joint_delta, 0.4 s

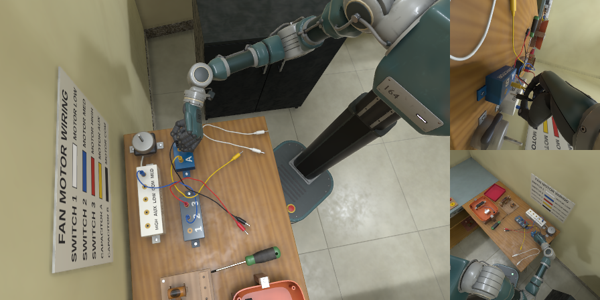R joints -15 26 20 96 93 -54 -145, 478 -321 82, 88 -6 -48, 8 100 2, 1, tips 18 35 106, 19 56 108, 7 45 62, -10 43 56, -22 42 50. Torso joints 825. Base. Camera 578 -34 865, -25 -22 -94, -77 64 6

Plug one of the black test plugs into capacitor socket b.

R501496498489504498495499t501505497i501495497m500500500r500500500l500500500 B500500500
